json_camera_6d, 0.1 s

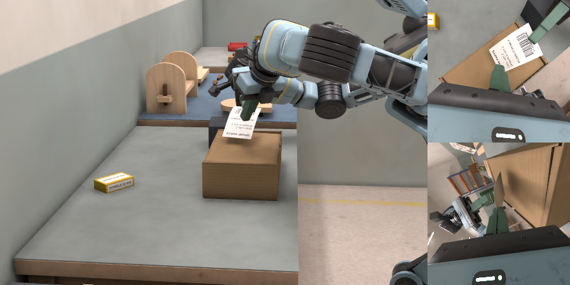R 86 -94 1703, 5 58 -81, 11 81 58, 0. L 80 -68 1598, -30 70 64, 84 -13 53, 0. Base. Camera 548, -1 -96 -28
{"right": {"position": [0.086, -0.094, 1.703], "rotation": [-0.992, 0.121, 0.024, 0.113, 0.807, 0.580], "gripper": 0.000}, "left": {"position": [0.080, -0.068, 1.598], "rotation": [-0.453, -0.699, 0.554, 0.840, -0.126, 0.528], "gripper": 0.000}, "base": [0.000, 0.000, 0.000]}

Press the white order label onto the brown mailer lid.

{"right": {"position": [0.082, -0.081, 1.682], "rotation": [-0.976, 0.177, -0.129, 0.066, 0.799, 0.598], "gripper": 0.000}, "left": {"position": [0.082, -0.060, 1.600], "rotation": [-0.484, -0.693, 0.534, 0.816, -0.136, 0.562], "gripper": 0.000}, "base": [0.000, 0.000, 0.000]}
